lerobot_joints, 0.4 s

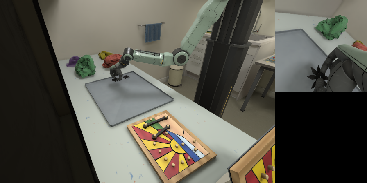R joints 34 19 80 -26 -70 43, 561 -408 52, 1 -3 -100, 27 -96 4, 8, tips 23 37 128, 24 73 130, 8 54 76, -13 51 68. Torso joints 714. Base. Camera 940 547 566, -44 -73 -53, -85 52 -2
{"j1.pos": 34.0, "j2.pos": 19.4, "j3.pos": 80.0, "j4.pos": -25.7, "j5.pos": -69.6, "j6.pos": 42.9, "grip.pos": 7, "thumb_x.pos": 22.9, "thumb_y.pos": 36.8, "thumb_z.pos": 128.0, "index_x.pos": 24.4, "index_y.pos": 73.2, "index_z.pos": 130.5, "middle_x.pos": 8.1, "middle_y.pos": 54.0, "middle_z.pos": 76.0, "ring_x.pos": -13.4, "ring_y.pos": 51.4, "ring_z.pos": 68.0, "t1.pos": 714.0, "forward.pos": 0.0, "left.pos": 0.0, "turn_left.pos": 0.0}

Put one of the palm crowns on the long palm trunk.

{"j1.pos": 33.6, "j2.pos": 19.2, "j3.pos": 80.5, "j4.pos": -25.9, "j5.pos": -70.0, "j6.pos": 43.2, "grip.pos": 0, "thumb_x.pos": 23.3, "thumb_y.pos": 44.1, "thumb_z.pos": 125.2, "index_x.pos": 25.9, "index_y.pos": 64.2, "index_z.pos": 126.1, "middle_x.pos": 8.1, "middle_y.pos": 53.3, "middle_z.pos": 76.6, "ring_x.pos": -13.3, "ring_y.pos": 50.9, "ring_z.pos": 68.2, "t1.pos": 714.0, "forward.pos": 0.1, "left.pos": 0.0, "turn_left.pos": 0.0}
